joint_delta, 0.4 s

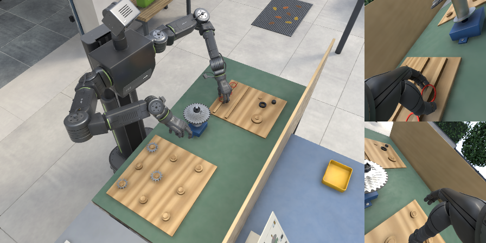R joints 109 46 -101 117 -105 61 -128, 505 -93 210, 0 1 -100, 90 44 0, 75, tips 13 -4 105, 20 83 105, 5 84 106, -8 34 56, -18 33 49. L joints 73 90 -99 122 58 -32 26, 424 337 25, 2 -1 -100, -94 35 -2, 37, tips 13 -14 104, 20 -64 105, 5 -63 105, -8 -33 53, -18 -33 48. Torso joints 717. Base. Camera 1067 -626 1259, -45 44 -78, 74 67 -4

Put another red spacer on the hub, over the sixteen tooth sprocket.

R500500500500500500500501t500500500i500500500m500499500r500500500l500500500 L505504506506511491493485t500496500i500502500m500503500r500499499l500500499
